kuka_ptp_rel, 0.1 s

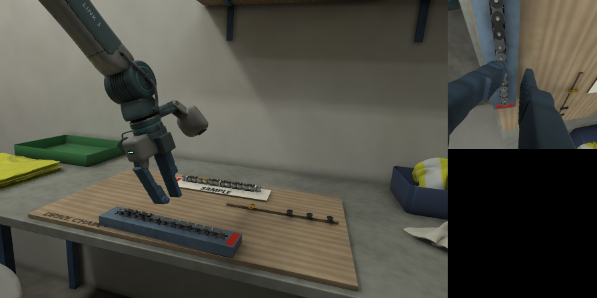R joints 36 7 131 -24 27 101, 360 -292 99, 12 -31 -94, 88 -41 25, 24. Torso joints 64. Base. Camera -247 -481 345, 97 13 -22, 14 -99 5

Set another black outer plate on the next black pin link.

PTP_REL {A1 0.97, A2 1.75, A3 -3.05, A4 1.36, A5 1.89, A6 1.39}
